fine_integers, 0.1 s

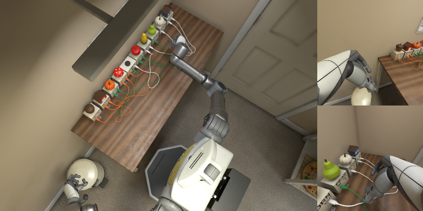R 576 -700 141, 53 -2 -85, -4 -100 0, 24, tips 15 23 122, 17 79 123, 7 47 80, -11 43 71. L 519 336 202, 0 -54 -84, -100 0 0, 5, tips 17 -36 122, 18 -66 124, 7 -47 80, -11 -44 72. Base. Camera 245 128 1513, 11 -27 -96, -84 -54 6
57636,-70009,14088,30069,-560,8668,2372,1513,2299,12239,1702,7877,12344,696,4704,7975,-1107,4340,7108,51924,33565,20235,18989,-18905,5607,476,1724,-3568,12197,1824,-6644,12399,666,-4685,7967,-1074,-4373,7155,0,0,0

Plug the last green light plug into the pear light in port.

57393,-69980,14174,30096,-561,8617,2341,1535,2299,12241,1700,7882,12339,692,4675,7917,-1115,4373,7059,51958,33574,20246,18995,-18913,5605,439,1756,-3560,12195,1851,-6572,12386,652,-4711,8006,-1074,-4370,7125,-2,1,-1
